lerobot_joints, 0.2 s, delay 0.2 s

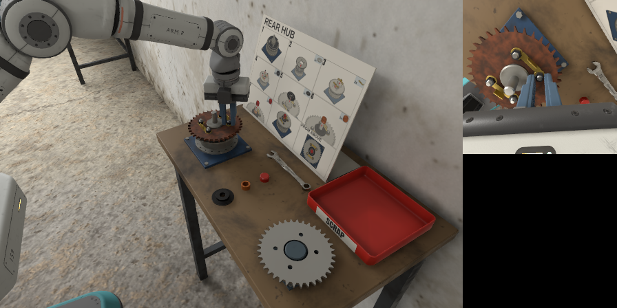R joints -9 50 63 0 67 -50, 737 107 97, 0 0 -100, 86 -51 0, 14. Torso joints 483. Base. Camera 498 -594 605, 25 72 -65, 93 -36 -4
{"j1.pos": -9.0, "j2.pos": 50.0, "j3.pos": 63.1, "j4.pos": -0.1, "j5.pos": 67.1, "j6.pos": -50.2, "grip.pos": 12, "t1.pos": 482.6, "forward.pos": 0.0, "left.pos": 0.0, "turn_left.pos": 0.0}

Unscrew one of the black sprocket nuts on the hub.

{"j1.pos": -9.0, "j2.pos": 50.8, "j3.pos": 61.6, "j4.pos": -0.3, "j5.pos": 67.7, "j6.pos": -106.7, "grip.pos": 8, "t1.pos": 482.6, "forward.pos": -0.1, "left.pos": 0.0, "turn_left.pos": 0.0}
